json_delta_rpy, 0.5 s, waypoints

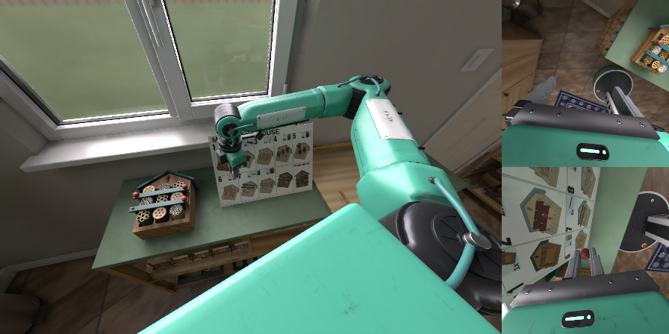R 489 -168 194, 0 0 -100, -100 -3 0, 17. L 492 506 443, 0 0 -100, 0 -100 0, 110. Base. Head -28 48. Camera 124 -37 648, 59 -32 -74, -48 -88 0

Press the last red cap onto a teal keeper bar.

{"right": {"position": {"x": 41.9, "y": 194.0, "z": -0.1}, "rotation": {"roll": 0.4, "pitch": -0.2, "yaw": 2.0}, "grip": 0.00}, "left": {"position": {"x": -0.1, "y": 0.6, "z": -0.4}}, "base": {"forward": -0.1, "left": -0.1, "turn_left": 0.0}}
